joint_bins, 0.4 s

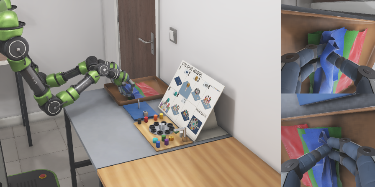R joints -16 17 99 -20 -53 -159, 697 -94 47, 43 0 -90, -90 4 -43, 0, tips 0 -5 142, 12 7 144, -12 7 144. L joints -16 15 98 -26 -44 -154, 709 93 46, 54 0 -84, 84 5 54, 0, tips 0 5 142, 12 -7 145, -12 -6 144. Torso joints 507. Base. Camera 20 -2094 972, 32 86 -40, 93 -36 -2

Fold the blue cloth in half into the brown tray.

126 117 134 119 142 136 0 128 128 128 128 128 128 128 127 128 126 118 132 114 144 142 0 128 128 128 128 128 128 128 128 128 128 128 128 128
